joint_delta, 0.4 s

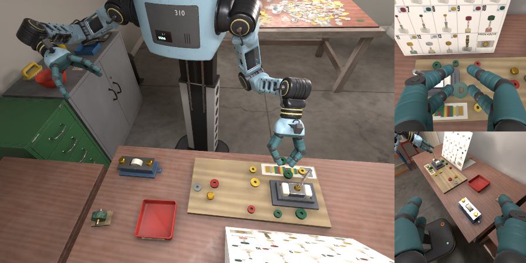R joints -15 61 30 126 -65 77 -129, 388 -236 383, 24 80 -55, 92 -37 -12, 112, tips 19 -66 131, 19 66 131, -19 66 131, -19 -66 131. L joints -17 8 44 132 -146 84 -106, 383 461 217, 64 11 -76, 18 -98 1, 18, tips 19 17 131, 19 -17 131, -19 -18 132, -19 19 132. Torso joints 817. Base. Camera 784 346 775, -59 -26 -76, -34 94 -6

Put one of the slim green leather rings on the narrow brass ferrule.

R500500500500500501500500 L580618564362554528477501t500500500i500500500m500505499r500494498 B500500500
